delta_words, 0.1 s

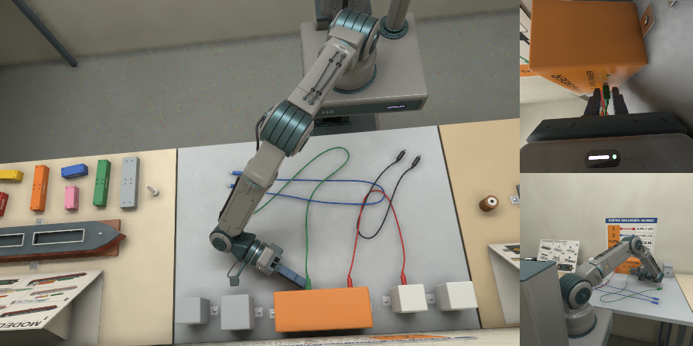R -13 1107 105, 84 15 -52, -15 99 3, 21. Base. Camera 1155, -10 94 34, 99 10 0

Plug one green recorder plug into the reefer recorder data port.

R left 1 away 1 tipaway 0 open 14 B500500501
